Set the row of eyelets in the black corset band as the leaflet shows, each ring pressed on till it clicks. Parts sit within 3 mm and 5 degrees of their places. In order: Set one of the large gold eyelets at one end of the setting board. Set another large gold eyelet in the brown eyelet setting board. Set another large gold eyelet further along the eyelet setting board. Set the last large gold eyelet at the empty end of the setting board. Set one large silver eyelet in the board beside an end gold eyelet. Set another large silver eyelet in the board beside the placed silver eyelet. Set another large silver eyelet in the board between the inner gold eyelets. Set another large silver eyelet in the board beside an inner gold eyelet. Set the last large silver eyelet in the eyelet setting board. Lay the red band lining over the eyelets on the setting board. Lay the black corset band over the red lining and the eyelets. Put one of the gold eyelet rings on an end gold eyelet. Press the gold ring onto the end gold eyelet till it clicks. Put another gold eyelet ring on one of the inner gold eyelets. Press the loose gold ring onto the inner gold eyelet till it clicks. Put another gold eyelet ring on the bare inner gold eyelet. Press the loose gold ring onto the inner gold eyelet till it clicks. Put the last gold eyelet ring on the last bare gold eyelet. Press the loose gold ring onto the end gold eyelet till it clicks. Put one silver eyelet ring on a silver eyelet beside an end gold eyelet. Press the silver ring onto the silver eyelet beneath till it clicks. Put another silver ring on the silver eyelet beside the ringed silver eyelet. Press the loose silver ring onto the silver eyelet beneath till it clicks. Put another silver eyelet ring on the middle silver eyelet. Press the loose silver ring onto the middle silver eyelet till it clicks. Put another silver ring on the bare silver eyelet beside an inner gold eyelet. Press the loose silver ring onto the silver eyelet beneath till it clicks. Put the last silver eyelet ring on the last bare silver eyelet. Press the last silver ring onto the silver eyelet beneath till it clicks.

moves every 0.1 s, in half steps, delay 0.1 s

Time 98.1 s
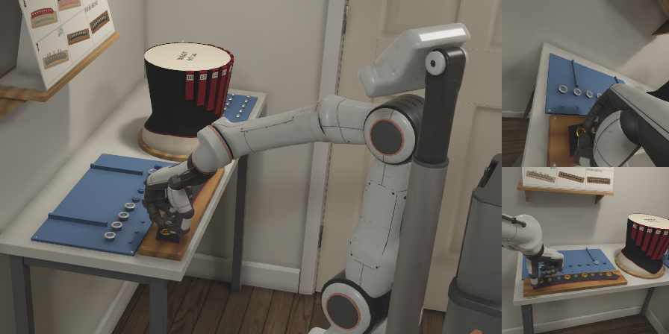C527 R470735634499600501427499568002t525549654i526583656m509562603r486557592l470556583e576634551

R501522496t500502501i500499500m500500502r500500502l500500502
R501530496t500502500i500499500m500500501r500501500l500500501
R502540494m500500498r500501497l501500498
R503544492m500500496r500500496l501501496
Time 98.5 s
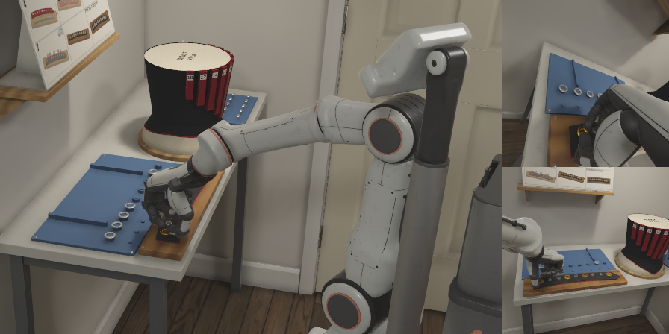C527 R470737635498600501427498568000t524550653i526581654m509561604r486558593l470556584e575633551

Rm500500496r500500496
Rm500500496r500501496l500501497
hold
hold
